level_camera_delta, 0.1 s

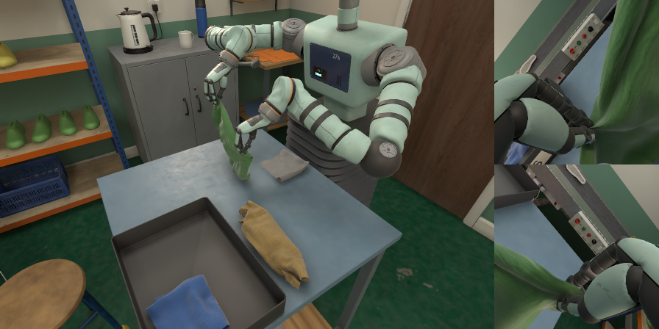R -105 365 815, -11 99 -9, -77 -14 -62, 0, tips 12 30 105, 18 40 105, 4 40 106. L -14 450 664, -16 99 -7, 89 17 42, 0, tips 14 -33 105, 18 -43 106, 5 -41 104. Base. Camera 576, -1 60 80, 100 1 0

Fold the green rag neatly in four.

R483521489501500498501t504529486i497483491m501491494 L484519490500500500500t502472486i497520490m499507497 B500500500
